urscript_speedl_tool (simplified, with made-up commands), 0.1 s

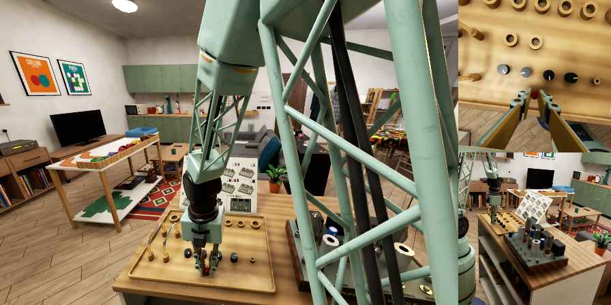R -77 574 396, 0 100 0, 99 0 -11, 20. Base. Head -17 20. Camera 1485, 0 34 94, 100 0 0

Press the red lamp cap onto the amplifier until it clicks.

speedl(in_tool([0.000, 0.000, 0.000, 0.00, 0.00, 0.00]), a=5)
rq_move(255)
set_base([0.000, 0.000, 0.00])
set_head([0.00, 0.00])
